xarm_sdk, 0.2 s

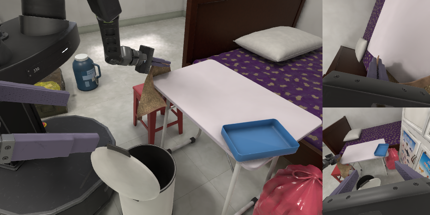R 470 -329 866, 56 67 -50, 77 -64 0, 110. L 463 360 613, 70 61 -37, -15 -38 -91, 2. Camera 656 -536 1082, -18 76 -62, 97 24 1
right.set_servo_cartesian([470.1, -328.7, 866.3, -180.0, -60.3, 50.1])
right.set_gripper_position(850)
left.set_servo_cartesian([462.8, 360.1, 613.3, -112.0, -10.2, -44.7])
left.set_gripper_position(19)

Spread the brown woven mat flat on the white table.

right.set_servo_cartesian([469.8, -329.0, 865.6, -180.0, -60.2, 50.1])
left.set_servo_cartesian([512.1, 356.9, 612.7, -112.0, -8.5, -46.0])
left.set_gripper_position(5)
